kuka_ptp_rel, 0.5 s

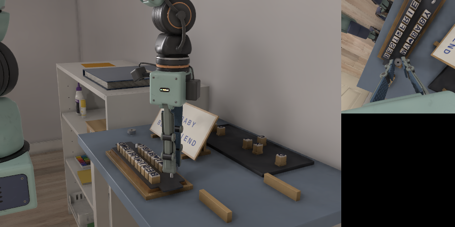R joints 41 12 26 131 -8 39 -144, 361 -99 59, 0 0 -100, 71 71 0, 24. Torso joints 270. Base. Camera 59 -675 333, 44 86 -26, 89 -46 0

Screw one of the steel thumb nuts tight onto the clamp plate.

PTP_REL {A1 -0.11, A2 0.58, A3 -0.22, A4 0.55, A5 -0.54, A6 -1.07, A7 0.38}
GRIP(13.9)
